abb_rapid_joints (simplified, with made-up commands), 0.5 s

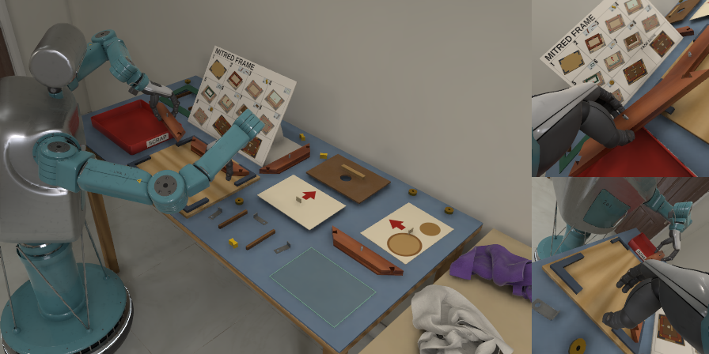R joints 95 38 -53 71 110 -111 -79, 562 -239 84, 0 1 -100, -49 87 1, 54, tips 15 12 124, 21 81 126, 4 81 125. L joints 118 49 -86 140 62 -93 98, 486 154 91, 7 -8 -99, -99 -12 -6, 34, tips 14 -22 124, 21 -71 125, 4 -71 125. Torso joints 125. Base. Camera 235 -1469 973, 29 76 -58, 93 -36 0
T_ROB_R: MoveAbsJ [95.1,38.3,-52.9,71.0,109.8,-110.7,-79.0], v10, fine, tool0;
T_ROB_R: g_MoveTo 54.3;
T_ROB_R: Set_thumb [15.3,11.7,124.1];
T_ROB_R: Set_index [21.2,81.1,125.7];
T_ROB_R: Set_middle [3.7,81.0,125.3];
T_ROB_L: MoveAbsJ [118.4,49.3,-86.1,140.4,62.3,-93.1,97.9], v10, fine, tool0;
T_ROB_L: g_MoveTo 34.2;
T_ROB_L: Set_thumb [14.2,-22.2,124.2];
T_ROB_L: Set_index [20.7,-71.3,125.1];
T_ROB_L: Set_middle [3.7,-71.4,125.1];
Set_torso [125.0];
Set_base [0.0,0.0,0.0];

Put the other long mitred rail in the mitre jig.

T_ROB_R: MoveAbsJ [95.1,38.3,-52.9,71.1,109.8,-110.7,-78.9], v10, fine, tool0;
T_ROB_R: g_MoveTo 54.4;
T_ROB_R: Set_thumb [14.6,10.9,124.1];
T_ROB_R: Set_index [21.2,81.3,125.7];
T_ROB_R: Set_middle [3.7,81.1,125.2];
T_ROB_L: MoveAbsJ [118.5,22.3,-86.1,129.3,62.3,-96.8,106.3], v300, fine, tool0;
T_ROB_L: g_MoveTo 19.3;
T_ROB_L: Set_thumb [16.1,-48.1,117.1];
T_ROB_L: Set_index [20.1,-55.6,121.1];
T_ROB_L: Set_middle [4.2,-61.8,122.4];
Set_base [-0.1,0.2,0.0];
